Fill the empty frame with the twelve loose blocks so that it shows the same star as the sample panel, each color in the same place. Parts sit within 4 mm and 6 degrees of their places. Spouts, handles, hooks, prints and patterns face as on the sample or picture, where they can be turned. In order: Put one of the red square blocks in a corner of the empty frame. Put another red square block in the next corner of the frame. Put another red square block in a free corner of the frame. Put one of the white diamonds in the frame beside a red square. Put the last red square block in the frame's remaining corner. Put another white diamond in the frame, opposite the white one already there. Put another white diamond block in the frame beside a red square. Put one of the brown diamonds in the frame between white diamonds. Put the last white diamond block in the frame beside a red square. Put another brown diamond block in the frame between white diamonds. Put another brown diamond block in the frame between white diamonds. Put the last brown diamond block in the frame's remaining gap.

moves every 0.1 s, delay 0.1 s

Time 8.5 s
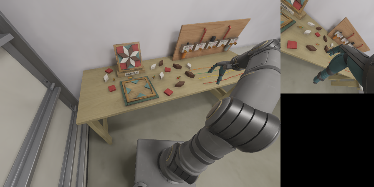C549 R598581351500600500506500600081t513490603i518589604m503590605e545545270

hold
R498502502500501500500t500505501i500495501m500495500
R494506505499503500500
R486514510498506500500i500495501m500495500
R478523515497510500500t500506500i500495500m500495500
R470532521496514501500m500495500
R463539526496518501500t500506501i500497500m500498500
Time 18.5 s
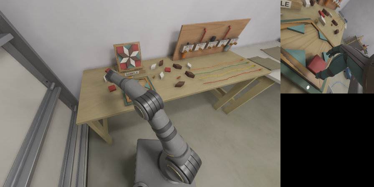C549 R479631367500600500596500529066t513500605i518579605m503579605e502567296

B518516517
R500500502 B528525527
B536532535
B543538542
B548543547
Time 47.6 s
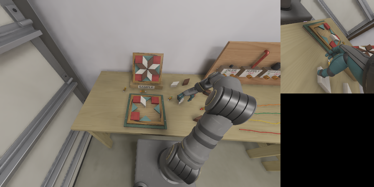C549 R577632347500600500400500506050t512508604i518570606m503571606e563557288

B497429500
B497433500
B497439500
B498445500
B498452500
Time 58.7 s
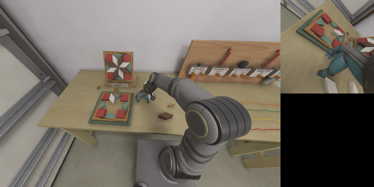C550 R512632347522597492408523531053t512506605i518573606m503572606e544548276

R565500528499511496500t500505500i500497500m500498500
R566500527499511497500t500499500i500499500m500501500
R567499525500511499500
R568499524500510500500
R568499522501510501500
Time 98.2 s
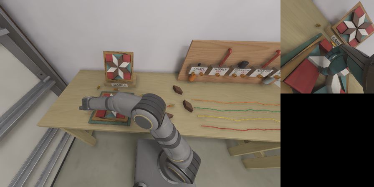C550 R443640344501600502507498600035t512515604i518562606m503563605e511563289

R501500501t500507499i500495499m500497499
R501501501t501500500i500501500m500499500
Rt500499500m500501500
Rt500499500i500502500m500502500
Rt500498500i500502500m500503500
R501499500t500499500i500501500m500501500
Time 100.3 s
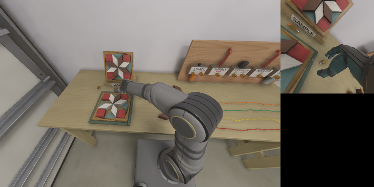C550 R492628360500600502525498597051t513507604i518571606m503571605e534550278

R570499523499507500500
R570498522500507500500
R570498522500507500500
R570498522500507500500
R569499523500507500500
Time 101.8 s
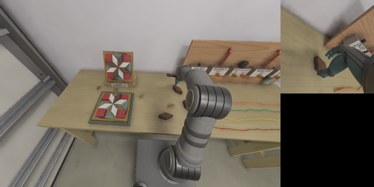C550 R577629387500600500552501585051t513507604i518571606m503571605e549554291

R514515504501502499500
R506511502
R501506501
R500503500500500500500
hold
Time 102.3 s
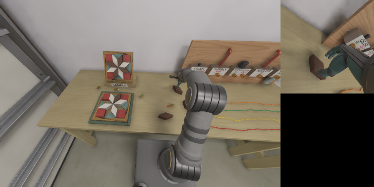C550 R583634389500600500555500584051t513507604i518571606m503571605e551557296

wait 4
R500500500
hold
hold
R500503500
R500507500
R500513500
R500517500500499500500
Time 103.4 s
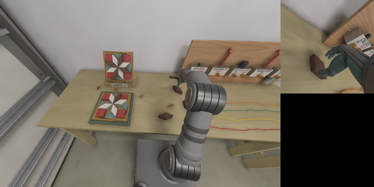C550 R582635389500600500554500584051t513507604i518571606m503571605e551557296

R500519500
R500517500t500503500i500498500m500497500
R500513500t500509500i500493500m500492500
R501508500t500512500i500489500m500488500
Rt500511500i500488500m500488500
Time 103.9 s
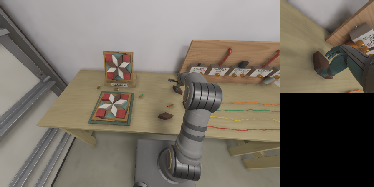C550 R582642389500600500554500584046t513510605i518569606m503568605e551558299

R501502500t500502499i500499499m500499499
Rt500508499i499497499m500499499
R500501499t501514497i499495498m500498498
R501495499i499493499
R500487500t501514498i500491499m500494499
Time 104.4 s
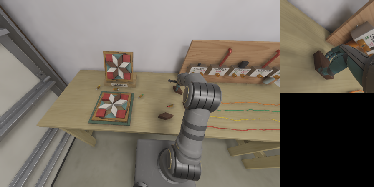C550 R582643389500600500554500584036t513515604i518563605m503564605e551559299

R498472500500499500500
R492460498500497500500
R477453495500495500500
R461454491500494500500
R445465487500493500500
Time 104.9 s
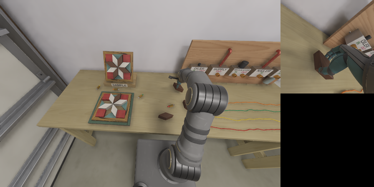C550 R580632388500600500552500586035t513515605i518563606m503563605e551555294

R435477484500493500500
R430489482499493500500
R428495482499493500500
R428498482499493500500
R428498482500493501500
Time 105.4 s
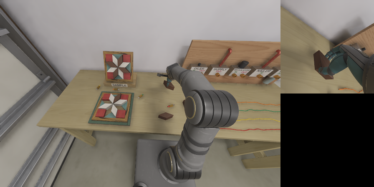C550 R555623382501600500543500590035t513515605i518563606m503563605e545550283

R428498482500493501500
R428499482500493501500
R428499482500493500500
R428499482500493500500
R428498482500493500500
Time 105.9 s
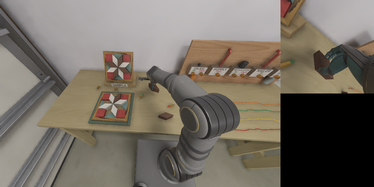C550 R525622375500600500534500594035t513515605i518563606m503563605e540549279

R428498483499493500500
R428499483499493501500
R428499482500493501500
R428499482500493501500
R428498482500493500500
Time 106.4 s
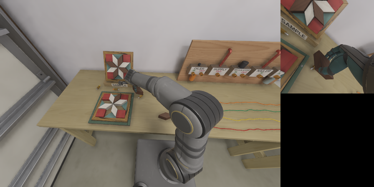C550 R498622368500600500526500597035t513515605i518563606m503563605e535550281

R428498482500493500500t500514497e477512518
R428499482500493500500
R428500482500493501500
R429501483500493501500
R433505484500493501500
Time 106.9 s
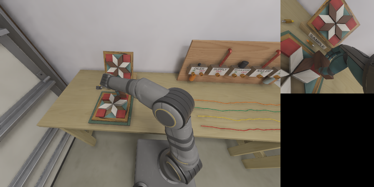C550 R465621360501600500515500599035t513515604i518563606m503563605e525555288

R441510485500494500500
R457516489500495500500
R473519493
R488516497500498501500
R496511499
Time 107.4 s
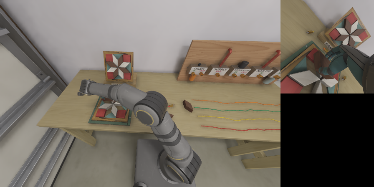C550 R443626354501600500507500600035t512515604i518563606m503563605e512564292

R500506500
hold
hold
hold
hold
hold
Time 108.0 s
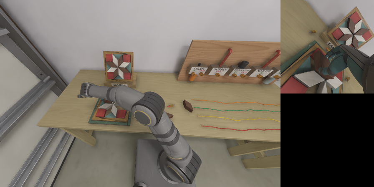C550 R441629354500600500506500600035t512515604i518563606m503563605e511565293

hold
R502499501
hold
hold
R501499500
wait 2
R501501500500499500500
R501502500
R501505500
R501507500500499500500
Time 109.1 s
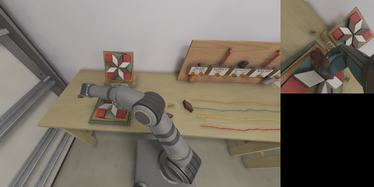C550 R442630354500600500506500600035t512515604i518563606m503563605e511565293

R501510500
R501512500
R501513500
R501513500
R501511501
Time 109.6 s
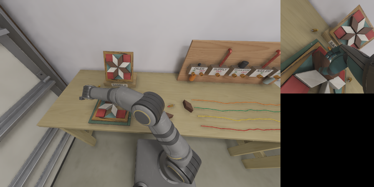C550 R442633354500600500505500600035t512515604i518563606m503563605e511566293

R501509501
hold
R501502500
hold
hold
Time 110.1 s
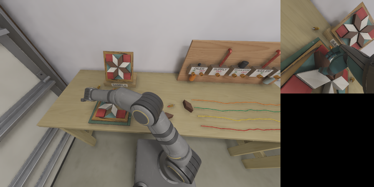C550 R442637354500600500505500600035t512515604i518563606m503563605e510567293

R501500500t501511498i500494499m500496499
R501501500t500504500i500498500m500499500
Rt500499500i500501500m500501500
R501501500t500499500i500501500m500501500
Rt500498500i500502500m500502500
R501499500t500498500i500502500m500502500
R501495500t500494500i500506500m500505500
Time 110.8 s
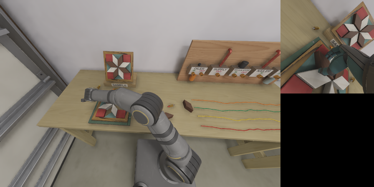C550 R442638354500600500505500600039t512513605i518565606m503565606e510567293

R501491500t500494500
R501484501t500496500i500503500
R501479501t500499500
R501479501
R501481500
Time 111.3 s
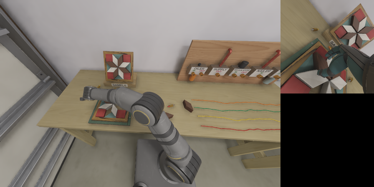C550 R442634354500600500505500600050t512508605i518570606m503570606e510566293

R501488500
hold
hold
hold
hold
B495505500
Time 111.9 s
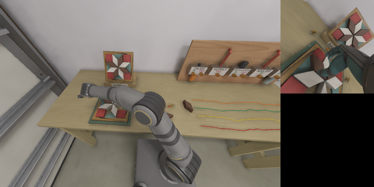C550 R442629354500600500505500600050t512508605i518570606m503570606e511565292

B485515500
B473526500
B464535500
B458541500
B454545500
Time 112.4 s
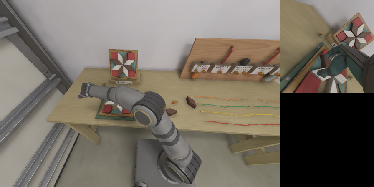C550 R434628349500600500505500600050t512508605i518570606m503570606e505564289

B454545500
B457542501
B463535501
B472527500
B483517500
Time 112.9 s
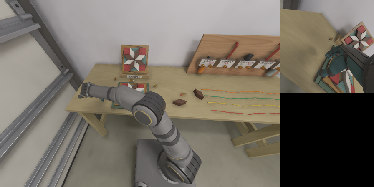C549 R436630348500600500505500600050t512508605i518570606m503570606e507565288

hold
R502500502500500500500
hold
hold
hold
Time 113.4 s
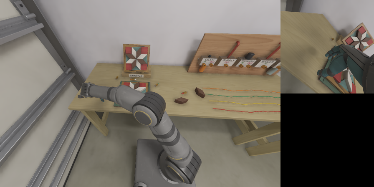C550 R437629346500600500506500600050t512508605i518570606m503570606e506565283

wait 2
R507499501500501500500t500499500i500501500m501501500
R514499502
R527499504500503500500
R539498506500504500500
R553499508500506500500
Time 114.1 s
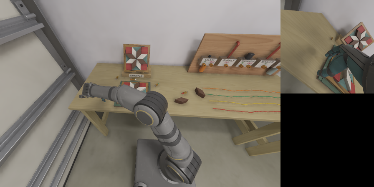C550 R441629346500600500507500600051t512507605i518571606m504571606e509563283

R563498510500508500500
R570498511500509500500
R572498511500509500500
R573499511500508500500
R572499510499508500500
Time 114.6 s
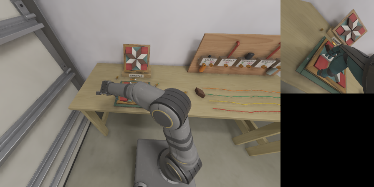C550 R465629350500600501517499599051t512507605i518571606m504571606e521554277

R573499510499508500500
R572498510499509500500
R573498511500509499500
R572498511500509499500
R572499511500508499500
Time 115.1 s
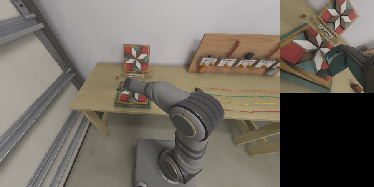C550 R494628354500600500528500596051t512507605i518571606m504571606e531549270

R572499511500508500500
R572499511500508500500
R572498511500509500500
R572499510500509500500
R572498511500509500500
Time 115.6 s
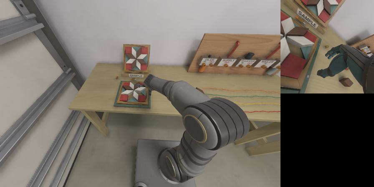C550 R523628358500600500539500592051t512507605i518571606m504571606e537548265

R572499511500508499500
R572499511500508499500
R572499511500508499500
R572499510500509500500
R573499511500509500500
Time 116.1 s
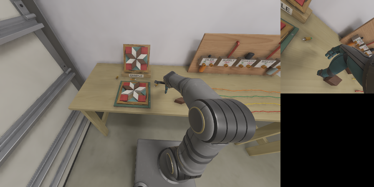C550 R553627362500600500550500587051t512507605i518571606m504571606e540548267

R572498511500509500500
R572499511500508500500
R572499510501508500500
R572499510501508500500
R572499510501509499500
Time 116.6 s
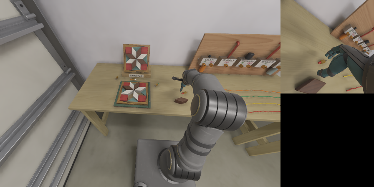C550 R582627366500600500560501580051t512507605i518571606m504571606e545550275

R572499511500509499500
R571502511500508499500
R567506510500508500500
R559510508500507500500
R544515506501506500500
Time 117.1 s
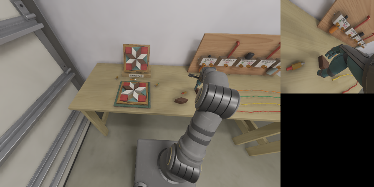C550 R611627370500600500569500572051t512507605i518571606m504571606e555557286

R528518504501504499500
R514516502
R505511501
hold
R500503500
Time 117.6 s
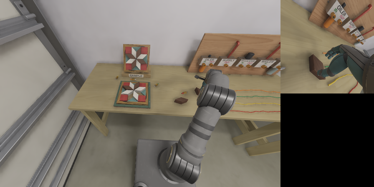C550 R623633372500600500573500568051t512507605i518571606m504571606e561563292

hold
hold
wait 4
R499500500
hold
hold
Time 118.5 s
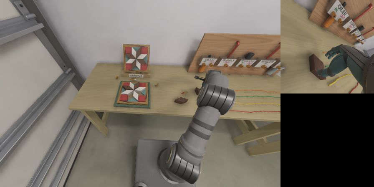C550 R623634372501600500573499568051t512507605i518571606m504571606e561563292

hold
R500503500
R500506500
R500513500
R500517500
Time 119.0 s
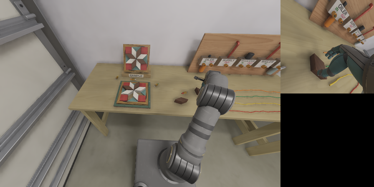C550 R623635372501600500573499568051t512507605i518571606m504571606e561564292

R500519500
R500517500t500502500i500499500m500497500
R500513500t500508500i500493500m500491500
R500509500t500512500i500489500m500488500
Rt500511500i500489500m500489500
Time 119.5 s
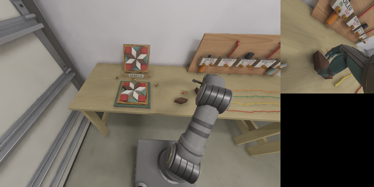C550 R623642372501600500573499568042t512511605i518567606m504565606e562565294

Rt500499500i500494500m500499500
Rt500503499i500497499m500498499
R500500500t501509498i499495498m500497498
R500495500t501516497i499493498m500495498
R499487500i499492498
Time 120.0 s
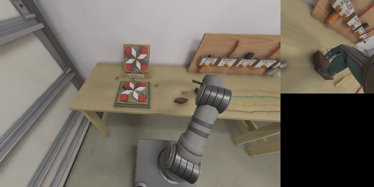C550 R623643372501600500573499568036t512513604i518562605m504562605e562566294

R498474500500498501500i500491499m500494499
R493463500500496501500
R481455499500493500500
R465454498500491500500
R448463498500490500500
